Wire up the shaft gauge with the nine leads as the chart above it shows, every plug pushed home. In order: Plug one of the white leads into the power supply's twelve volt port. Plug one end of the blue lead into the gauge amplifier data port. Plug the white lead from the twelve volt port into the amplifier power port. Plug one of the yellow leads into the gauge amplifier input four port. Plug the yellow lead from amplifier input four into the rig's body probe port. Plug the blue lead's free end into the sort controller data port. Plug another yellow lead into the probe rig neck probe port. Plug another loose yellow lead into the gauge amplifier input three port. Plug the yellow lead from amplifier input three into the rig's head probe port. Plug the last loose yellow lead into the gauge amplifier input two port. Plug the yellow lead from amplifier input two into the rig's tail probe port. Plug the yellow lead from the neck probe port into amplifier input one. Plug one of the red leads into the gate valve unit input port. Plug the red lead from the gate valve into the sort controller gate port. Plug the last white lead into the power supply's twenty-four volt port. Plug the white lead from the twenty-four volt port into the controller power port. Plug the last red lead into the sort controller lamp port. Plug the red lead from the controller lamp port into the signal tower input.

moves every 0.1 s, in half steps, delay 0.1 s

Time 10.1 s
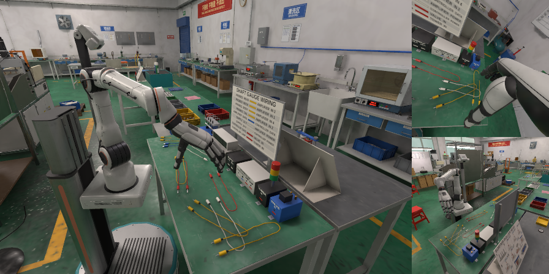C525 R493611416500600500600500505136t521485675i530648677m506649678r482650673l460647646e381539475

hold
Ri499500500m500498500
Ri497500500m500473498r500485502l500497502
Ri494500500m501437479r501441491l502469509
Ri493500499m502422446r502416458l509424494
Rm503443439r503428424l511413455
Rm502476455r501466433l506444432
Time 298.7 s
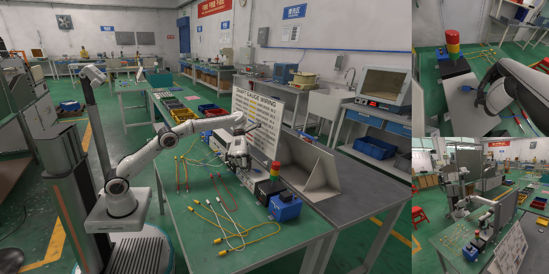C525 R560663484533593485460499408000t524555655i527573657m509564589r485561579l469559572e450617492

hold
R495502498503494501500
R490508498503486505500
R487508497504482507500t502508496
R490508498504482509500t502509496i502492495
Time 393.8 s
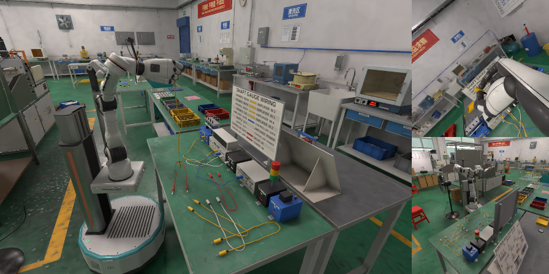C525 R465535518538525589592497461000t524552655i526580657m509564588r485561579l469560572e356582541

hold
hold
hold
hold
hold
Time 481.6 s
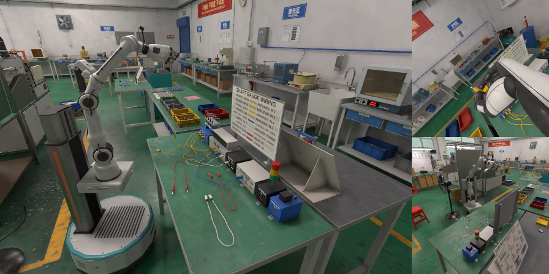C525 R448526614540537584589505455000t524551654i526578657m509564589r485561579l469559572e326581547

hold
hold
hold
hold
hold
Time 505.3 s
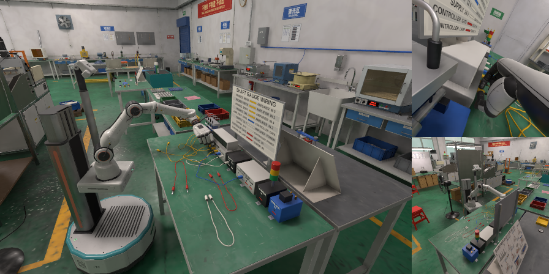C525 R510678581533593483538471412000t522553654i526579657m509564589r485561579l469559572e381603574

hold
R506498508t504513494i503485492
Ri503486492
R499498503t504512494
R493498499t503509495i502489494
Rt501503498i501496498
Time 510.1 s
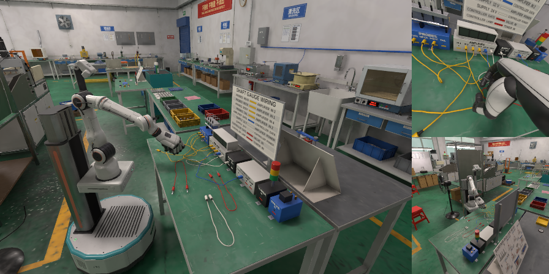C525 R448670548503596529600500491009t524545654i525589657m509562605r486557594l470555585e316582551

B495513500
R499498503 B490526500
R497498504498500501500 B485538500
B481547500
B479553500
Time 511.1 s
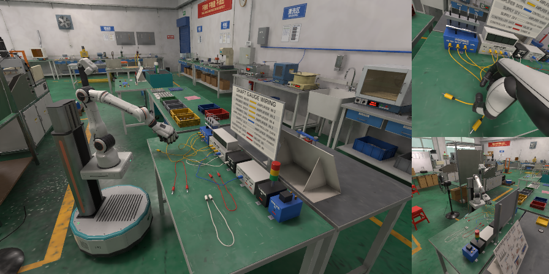C525 R430670590502596529600500491009t524545654i525589657m509562605r486557594l470555585e297582596

B490527500
B494515500
hold
hold
hold
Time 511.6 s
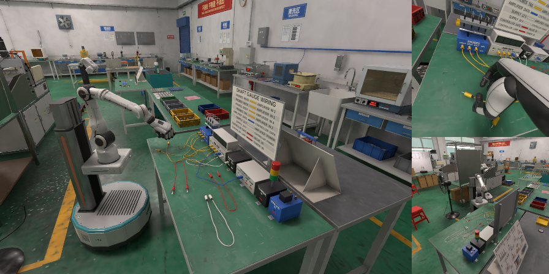C525 R426670600502596529600500491009t524545654i525589657m509562605r486557594l470555585e294582603

hold
R499508507
R500518513
R500530522500502500500
R502538526
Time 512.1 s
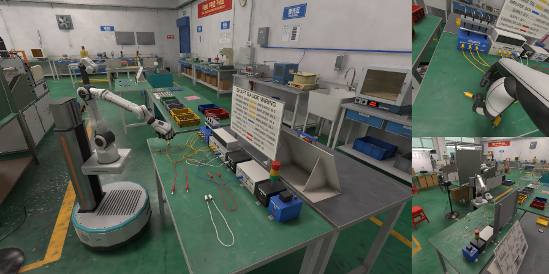C525 R426673602502596529600501491009t524545654i525589657m509562605r486557594l470555585e294582603

R501542524502502499500
R501542520
R499538512
R497532504
R500522500
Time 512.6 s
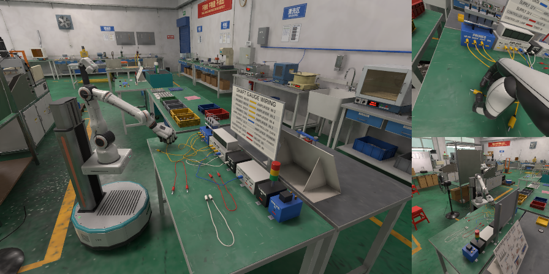C525 R426683607502596529599501490009t524545654i525589657m509562605r486557594l470555585e297582601

R500516500
R499510498
R499506498
hold
hold
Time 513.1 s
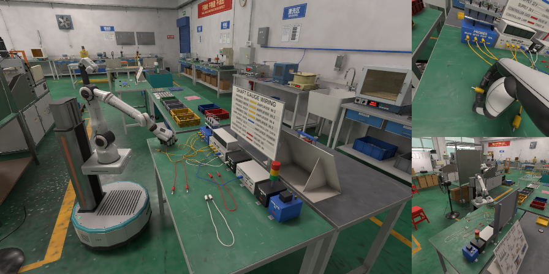C525 R426687607503596530599500490009t525545654i525589656m509562605r486557594l470555585e299582601

Rt500502501i500498501
Rt499504501i500496501
hold
Rt499503500i500495500
Rt500502500i501495500
Rt500502500i501495500
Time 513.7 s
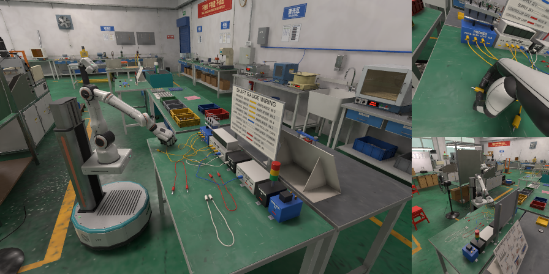C525 R426687607503596529599500490001t525550654i526583656m509562605r486557594l470555585e299582601

Rt500502500i501495500
Rt500500499i500499499
Rt500505498i500495497m500500496r500501497l500501497
Rt501510496i501491495r500500496l501500496
Rt501511496i502490495m500500495r500500496l501501496
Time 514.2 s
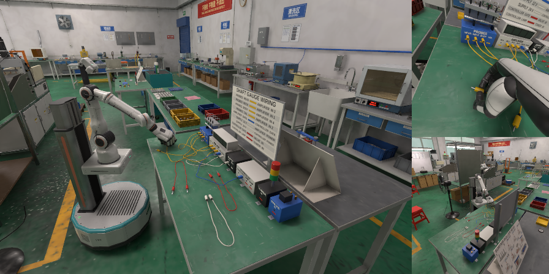C525 R426687607503596529599500490000t525551653i526580655m509562602r486557591l470556582e299582601

Rt501511496i502489495m500500495r500500496l501501496
Rt501511496r500500496
Rm500500496r500501496l501501497
Rm500500496r500501496l500501497
Rm500500496r500501496l500501497
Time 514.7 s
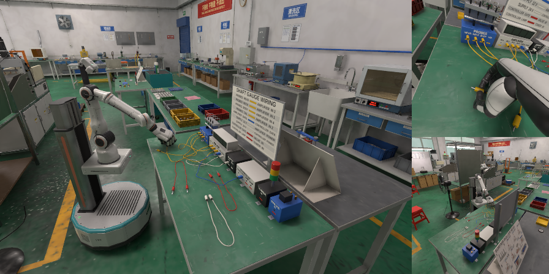C525 R426687607503596529599500490000t525552653i526579656m509562596r486558585l470558577e299582601

Rm500500496r500501496l500501497
R498498501m500500496r500501496l500501497
R500478500500502500500
R502454499500504500500t501509496i502491496m500501497r499502498l500501498
R515430499500514504500t501508496i501492496m500502498
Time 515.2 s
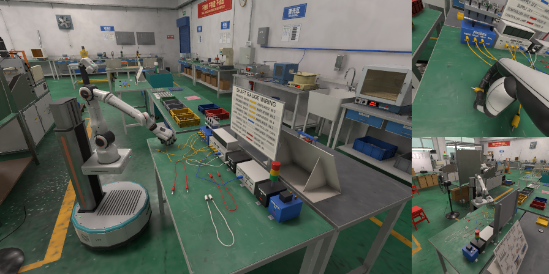C525 R427682607503595530599500488000t525552654i526580656m509562590r486559580l469559573e297582601

R529424499500524509500t501509496i502491496r499502499
R541416497501530511500t502510495i502490494
R547412496502536513500t501511495i502489494
R560416495502540513500t502512495i502488494
R571424494504540512500
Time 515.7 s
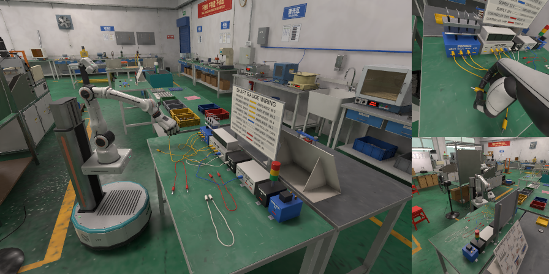C525 R438661607503595530591510459000t525552654i526580656m509564589r486561579l469560572e301582600

R582442495506538513500
R593462494506538513500
R600490494505540511500
R599512493507540510500
R590538493509538509500
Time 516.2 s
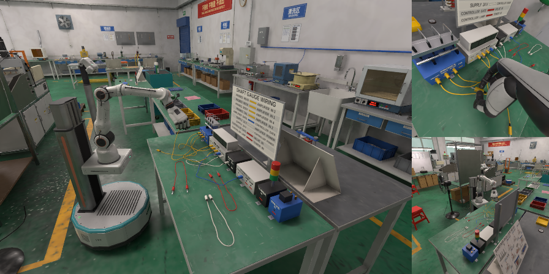C525 R463653605504594535568523430000t525552654i526579656m509564589r486561579l469560572e330584601

R580560494508538507500
R565574496509538504500
R557582498509540504500
R550574502509536504500
R547558508508526503500
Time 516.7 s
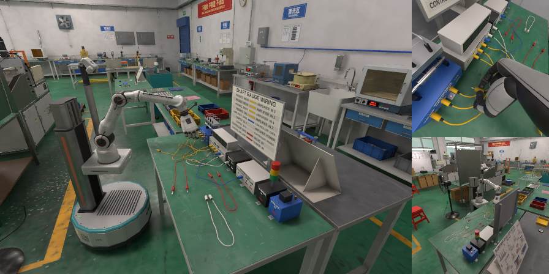C525 R480671604510591540540533414000t525552654i526579656m509564589r486561579l469560572e350593602

R538538510504518500500
R528522511502508499500
R517508507
hold
Rt501508496i501492496r500501499
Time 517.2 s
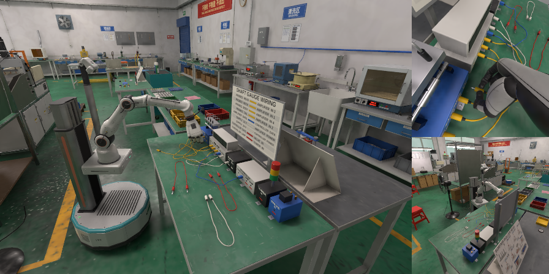C525 R489679607514590541530536412000t525552654i526579656m509564589r486561579l469560572e362601603

R497498499t501505498i501495498
hold
hold
R505496502496502497500
R515494504491500496500
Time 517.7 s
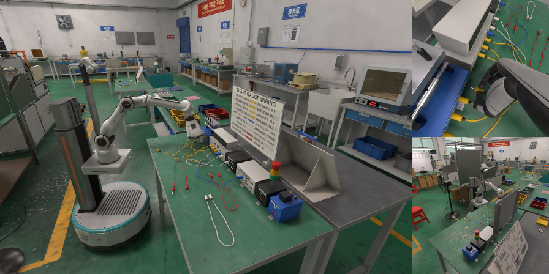C525 R489679607515590540530535411000t525551654i526580657m509564589r486561579l469560572e362601604

R516494505490498498500i501494497
R513494504
R512498505
R509498504
R506498504
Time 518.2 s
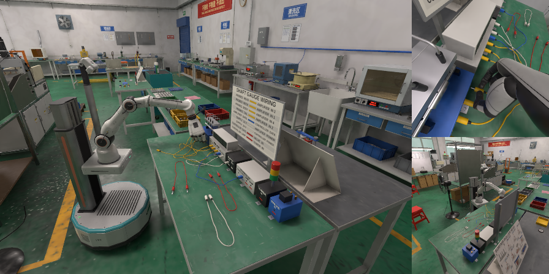C525 R493678608515592537531531410000t525551654i526580657m509564589r486561579l469560572e365604605

R505498502
hold
hold
R500496500
R501498502501496497500t501507497
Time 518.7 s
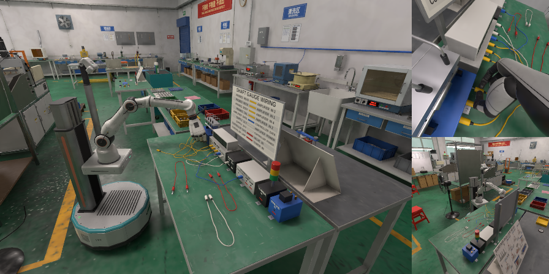C525 R494678608515592537531531410000t525551654i526580657m509564589r486561579l469560572e366604605

R503498501500492496500i501492496
R504498500497492495500i501493496
R504500503498492496500t501508497i501492496
R504498504t502509496i502491495
R504498504499498498500t502511495i502489494
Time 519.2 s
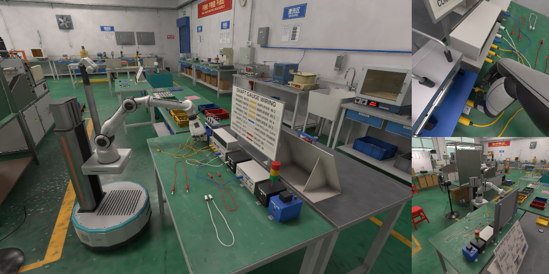C525 R495678609516592537537529412000t524552654i526579656m509564589r486561579l469560572e365603605

Rt503512494i503488493
Rt503514494i503486493
R501498502t503514493i503486492
R502498504
R504498504
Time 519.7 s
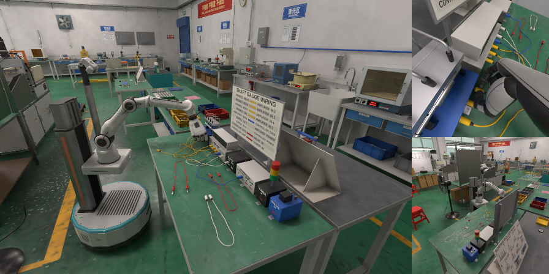C525 R496678609516592537538529412000t525553654i528579656m509564589r486561579l469560572e365604605

R506496508
R508496507
R509498509
R507498510
R507498510
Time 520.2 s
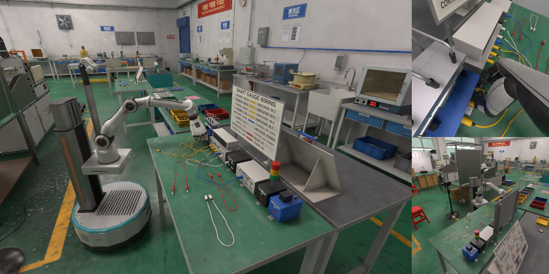C525 R497678609516592536537529412000t523553654i528579656m509564589r486561579l469560572e366605605

R509498509
R510498511
R509498509
hold
Rt506514494
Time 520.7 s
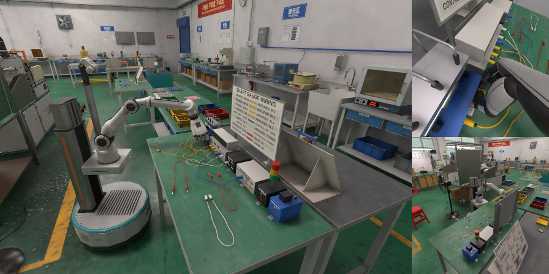C525 R498678610516592537537529412000t523553654i528580657m509564589r486561579l469560572e367606606

R501498506
Rt506515493i501484491
R504498507t506516492
R504498507i503484491
R506498508
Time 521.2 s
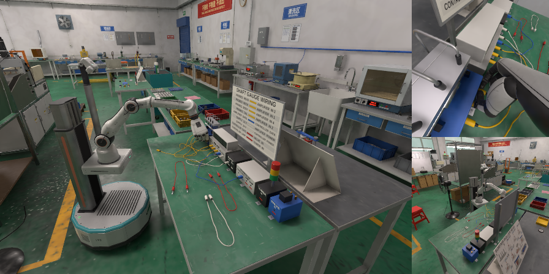C525 R499678610516592537537529412000t524553654i526579656m509564589r486561579l469560572e368606606

hold
hold
R499498503
R496498500500500500500t504511495i502489494
R495500498t501504498i501496498
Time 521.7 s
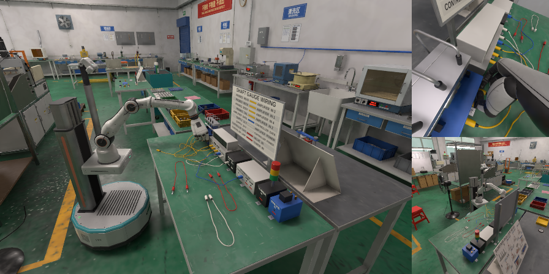C525 R499678610516592537538529412000t524553654i526579656m509564589r486561579l469560572e368606606

Rt499500500i500501500
Rt499499500
Rt500498500i500502500
Rt500497500i500502500
Rt500493501i499506500m500499503r500499502l500499502
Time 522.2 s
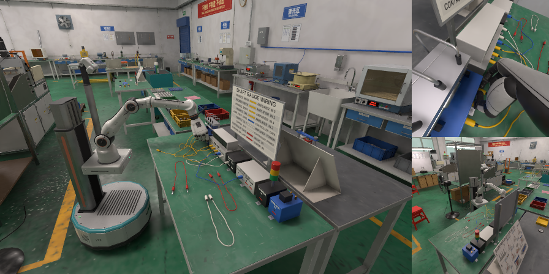C525 R498678610516592537537529412001t524551654i526582657m509564589r486561579l469560572e368606606

Rt500492501i499508500m500499508
Rt500495500m500497511r500497509l501497507
R499496498t500499500i499502500m500498510r500498506l502496506
R496492497i500499500m500500508r500496506l501498507
R489476487500498500500m500501505r500498505l501499506
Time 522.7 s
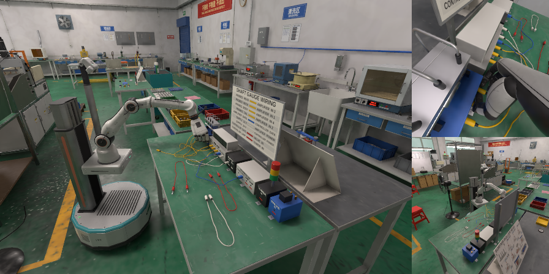C525 R498678610516592537537529412010t524544655i525590657m509561601r486558587l470556579e368606606

R478458478499490498500l500501504
R465448475496474497500m500500502r500500503l501500503
R456452475494458496500r500501502
R448466472494450496500r500501502
R439484472496448496500r500501502
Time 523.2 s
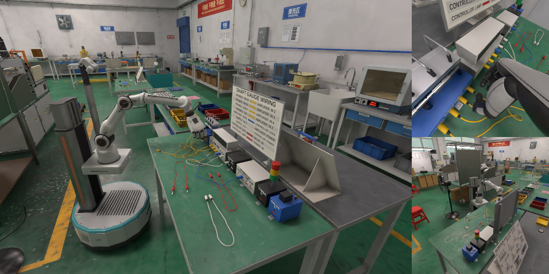C525 R488667604508593536562524425009t524545655i525589657m509561605r486557592l470556585e355596601

R436494470497448495500
R436496470497448495500
R436496471497450495500
R434498471496448493500
R435498472499448494500
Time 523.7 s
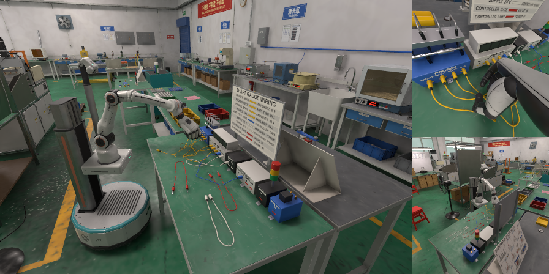C525 R470667597495594533591517463009t524545655i525589657m509561605r486557594l470556585e339588596

R434498471499448494500
R435498472500450496500
R435498472500450496500
R435500472502448495500
R435498472503448496500
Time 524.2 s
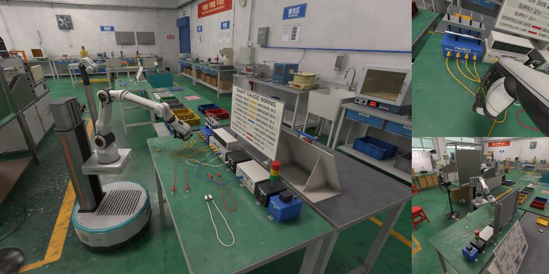C525 R452667589487595527599510510009t524545655i525589657m509561605r486557594l470556585e331585593

R435498472503448496500
R435500472503448496500
R435500472505448497500
R435500472506448499500
R435502472504446500500
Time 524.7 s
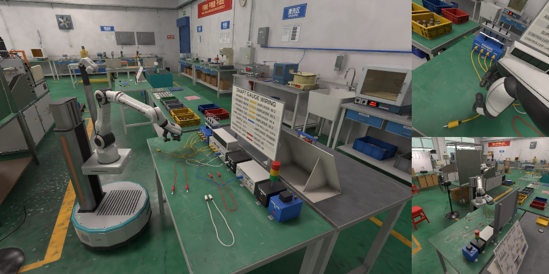C525 R434667581482596521583503556009t524545655i525589657m509561605r486557594l470556585e330585589

R436504474504448500500
R444504477505456502500
R454508480504462504500
R469514487504472504500
R480518492503482505500
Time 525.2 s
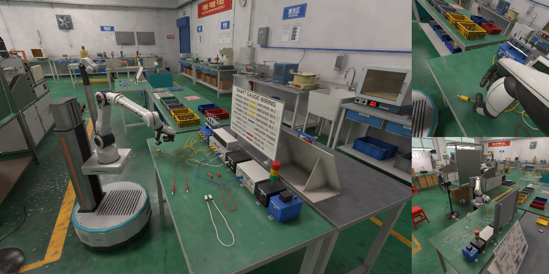C525 R421669575478596516556499583009t524545655i525589657m509561605r486557594l470556585e333587585

R489512496502490504500
hold
hold
hold
R491508504
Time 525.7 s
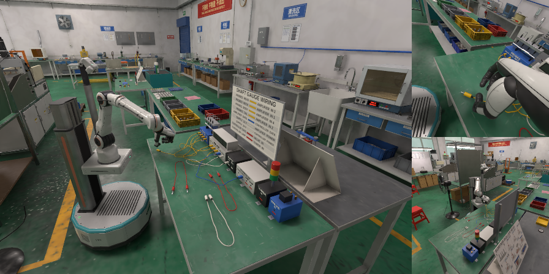C525 R420670575476596516552499585009t524545655i525589657m509561605r486557594l470556585e335588584

R484518508
R479528513498502501500
R476536514
R479540515501502502500
R483540511
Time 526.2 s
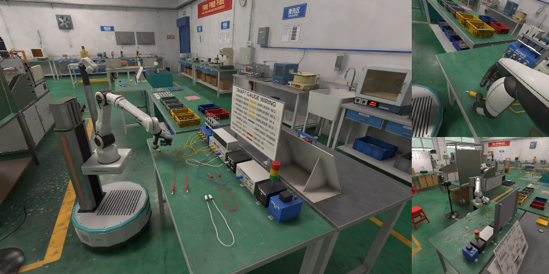C525 R415678578475596516553500585009t524545655i525589657m509561605r486557594l470556585e332586586

R489536505
R495530503
R498522501
R498516501
R498510501
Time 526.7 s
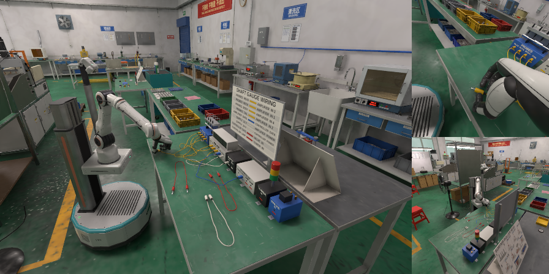C525 R413686579474595516553500585009t524545655i525589657m509561605r486557594l470556585e333587585

R497504499
R497504499
hold
Rt500502500i500498500
Rt500504500i500495500
hold
Rt500503501i500496501
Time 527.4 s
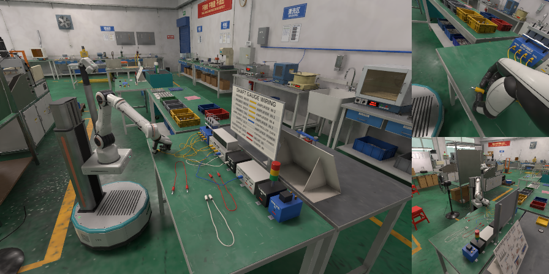C525 R413687579475595516554500584003t525548654i525585656m509561605r486557594l470556585e333587585

Rt500502501i501496501
Rt500502501i501496501
Rt500503500i501495500
R498504501t500501499i500498499
Rt500505497i500495496m500500496r500500497l500500497
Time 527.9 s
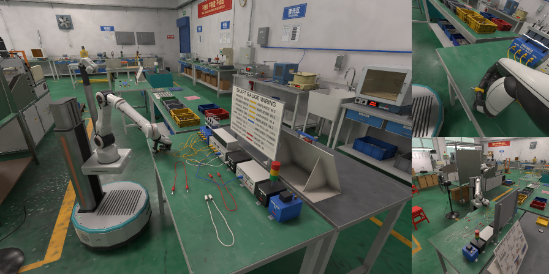C525 R413687579475595516554500584000t525550654i526580657m509561605r486557594l470556585e333587585

Rt501510495i502491494m500499495r500500496l501500496
Rt501511496i502490495r500500496
Rt501511496i502490495m500500495r500500496l501501496
Rm500500495r500500496
Rt501511496i502489495r500500496l501501497
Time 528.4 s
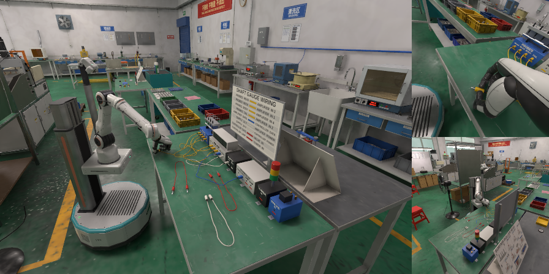C525 R413687579475595516554500584000t525551653i526580655m509561598r486557588l470557579e333587585

Rm500500496r500501496l500501497
Rm500500496r500501496l500501497
hold
R498498501m500501496r499501497l500501497
R500476500500502500500
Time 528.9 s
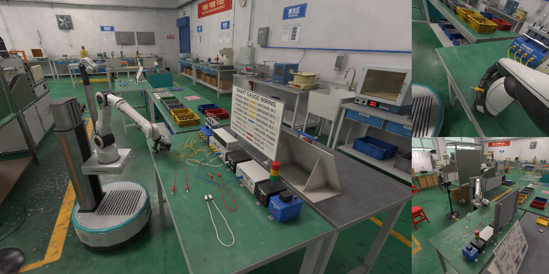C525 R413687579475595516553500584000t525551654i527579656m509561592r486558583l470558575e333587585

R503450501500508500500t501509496i500491496m500502498r499501497l500501498
R515428499503524496500t501508497i500492497m500502498r500502498l500501498
R527418500506540495500t501507497i500494497
R533418499506548495500t501505498i501495497r500502499
R536422500505550493500t501507497i502493496r499502499
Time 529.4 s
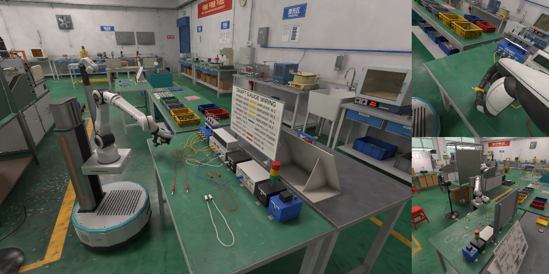C525 R419669579482595525574496567000t525551654i526580657m509564589r486560580l469559572e324584589

R538424501504550491500t501508497i502492496
R543424501504550491500t501509496i502491495
R550430502504550491500t501511495i501489494
R558440504502552490500
R565450505501552488500t501512495i502488494
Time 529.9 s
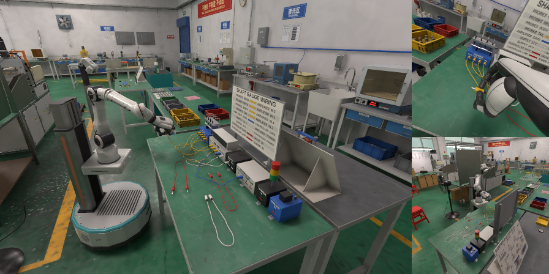C525 R434650580502595533596489526000t525552654i526579656m509564589r485561579l469560572e313582596

R571462507500550487500
R580476507498552487500
R577488506499550489500
R569496508496544488500
R557502507496538488500
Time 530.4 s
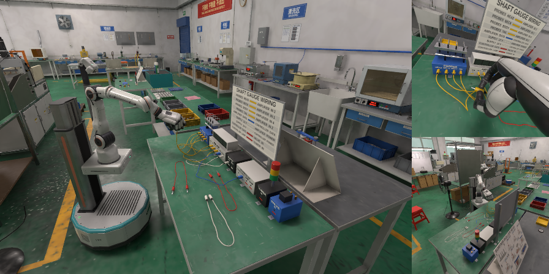C525 R455645581522594527597482482000t525552654i526579656m509564589r485561579l469560572e311581599

R553506507497536490500
R545510504496530493500
R538514505496524493500
R534516505496522493500
R534516505495524494500
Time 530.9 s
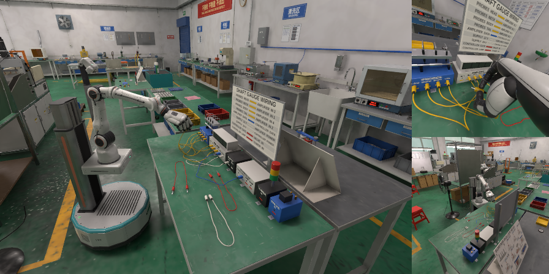C525 R468648582533593518588477458000t525552654i526579656m509564589r485561579l469560572e315582599

R532518506496524496500
R530522505497522495500
R527526504497522495500
R524528504496520497500
R526526503496522497500
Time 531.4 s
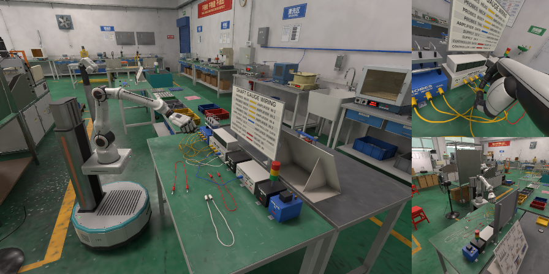C525 R476654582539592508576473441000t525552654i526579656m509564589r485561579l469560572e322583599

R529534504496526496500
R532546506495532494500
R535556507493538495500
R538562510493542495500
R545568513493546495500
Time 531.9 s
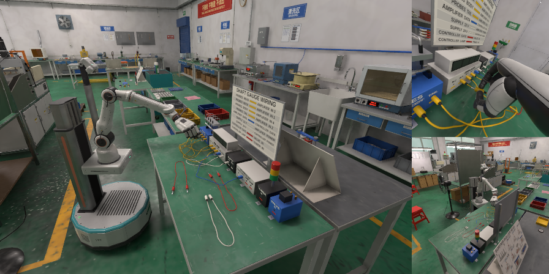C525 R485667583543590492553468421000t525552654i526579656m509564589r485561579l469560572e339588603

R547562514491542496500
R544548516492534497500
R534534514495522498500
R524522512497510499500
R512510505
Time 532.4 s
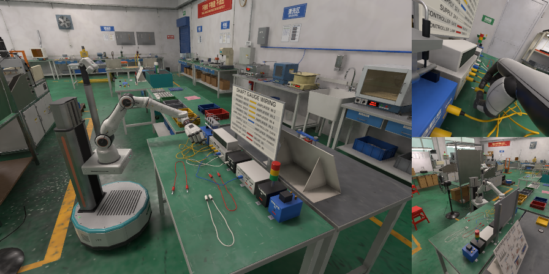C525 R496678586540588476530463412000t525552654i526579656m509564589r485561579l469560572e358599610

hold
R499498498t502510496i502490495
Rt501506498i501493497
R500498500t501505498i501495497
R508496503508502503500
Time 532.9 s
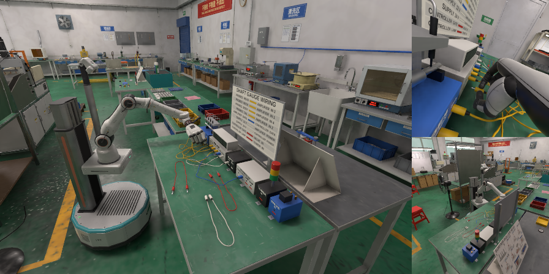C525 R497679586540588476529462412000t525551654i526579657m509564589r485561579l469560572e361601611

R516492505513504504500
R516492505t501506497i501494497
R512496505t501507497i501493497
R509496504t501506497i501494497
R508496503t501505498
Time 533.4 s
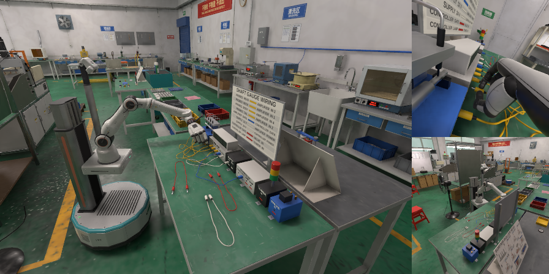C525 R501678588538590480529468410000t525551654i526580657m509564589r485561579l469560572e364603611

R506498504
R505500502
hold
hold
hold
